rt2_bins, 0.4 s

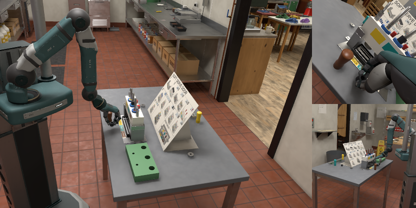R 211 372 896, 0 1 -100, 41 91 1, 14, tips 15 32 124, 22 61 125, 4 61 125. Base. Camera 1157 -431 1714, -55 68 -49, 75 65 7

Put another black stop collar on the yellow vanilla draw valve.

0 130 139 216 128 128 130 255 128 128 128 128 128 128 128 128 128 128 128 128
